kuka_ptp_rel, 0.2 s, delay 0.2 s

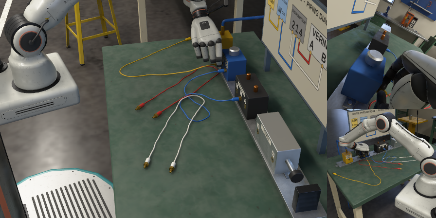R joints -4 53 71 -77 94 110, 726 -141 892, 9 -25 -96, -35 -91 20, 0, tips 24 54 154, 26 79 157, 9 64 89, -15 61 80, -31 59 72. Torso joints 538. Base. Camera -72 -1438 1778, 32 75 -58, 91 -42 -4

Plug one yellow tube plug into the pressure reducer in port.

SET_thumb({thumb_x -0.9, thumb_y -0.1, thumb_z 0.0})
